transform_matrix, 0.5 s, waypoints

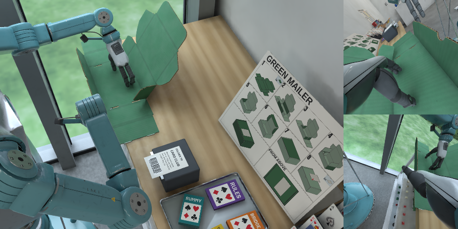R 301 -24 883, -30 -13 -95, 54 80 -28, 28, tips 55 104 75, 26 140 101, 4 153 102. L 554 189 836, 1 -1 -100, 0 100 -1, 84, tips 15 2 124, 21 -96 126, 3 -97 125. Base. Camera 96 -745 1908, 37 49 -79, 80 -60 -1
right matrix: -0.788 0.539 -0.297 0.301 0.592 0.796 -0.128 -0.024 0.168 -0.276 -0.946 0.883; gripper: 0.028; thumb: 0.055 0.104 0.075; index: 0.026 0.140 0.101; middle: 0.004 0.153 0.102
left matrix: -1.000 0.004 0.008 0.554 0.004 1.000 -0.013 0.189 -0.008 -0.012 -1.000 0.836; gripper: 0.084; thumb: 0.015 0.002 0.124; index: 0.021 -0.096 0.126; middle: 0.003 -0.097 0.125
base: 0.000 0.000 0.000

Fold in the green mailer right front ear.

right matrix: -0.697 0.578 -0.424 0.337 0.676 0.726 -0.122 -0.030 0.237 -0.372 -0.897 0.894; gripper: 0.027; index: 0.026 0.142 0.099
left matrix: -1.000 0.001 -0.002 0.552 0.001 1.000 0.001 0.191 0.002 0.001 -1.000 0.828; gripper: 0.083; thumb: 0.016 0.001 0.125; middle: 0.004 -0.096 0.125
